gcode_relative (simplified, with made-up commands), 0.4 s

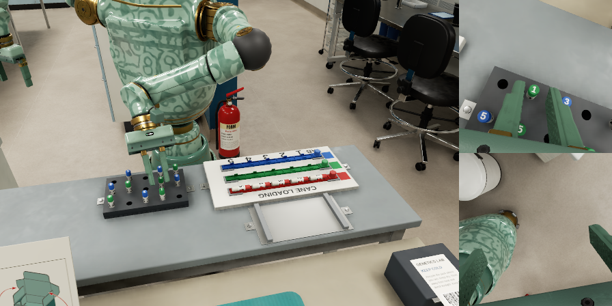R 319 -431 966, 0 0 -100, 0 -100 0, 110. L 542 280 922, 47 46 -75, 70 -72 0, 24. Base. Camera 1077 692 1457, -75 -32 -57, -39 92 0

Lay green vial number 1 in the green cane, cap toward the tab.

T2 G91 G1 X0.5 Y1.5 Z-23.1 A-0.1 B0.5 C0.4 S24.0
